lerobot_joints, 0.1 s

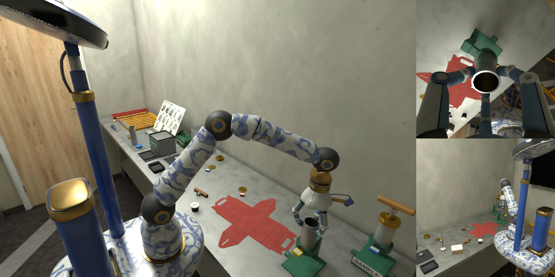R joints 11 35 -39 83 22 69 122, 469 -308 211, 0 0 -100, -100 -10 0, 44, tips 0 -29 146, 26 15 146, -26 15 146. Torso joints 577. Base. Camera -139 -575 789, 53 75 -40, 81 -59 -2
{"j1.pos": 11.3, "j2.pos": 35.3, "j3.pos": -38.6, "j4.pos": 83.4, "j5.pos": 22.5, "j6.pos": 69.2, "j7.pos": 121.6, "grip.pos": 31, "thumb_x.pos": 0.0, "thumb_y.pos": -29.5, "thumb_z.pos": 146.0, "index_x.pos": 26.1, "index_y.pos": 15.3, "index_z.pos": 146.0, "middle_x.pos": -26.0, "middle_y.pos": 14.9, "middle_z.pos": 146.1, "t1.pos": 576.8, "forward.pos": 0.0, "left.pos": 0.0, "turn_left.pos": 0.0}

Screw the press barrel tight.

{"j1.pos": 8.8, "j2.pos": 36.6, "j3.pos": -43.2, "j4.pos": 83.2, "j5.pos": 25.6, "j6.pos": 70.4, "j7.pos": 147.7, "grip.pos": 20, "thumb_x.pos": 0.0, "thumb_y.pos": -8.7, "thumb_z.pos": 137.5, "index_x.pos": 0.5, "index_y.pos": 0.8, "index_z.pos": 133.0, "middle_x.pos": -1.2, "middle_y.pos": -2.2, "middle_z.pos": 132.0, "t1.pos": 577.4, "forward.pos": -0.2, "left.pos": -0.1, "turn_left.pos": 0.0}
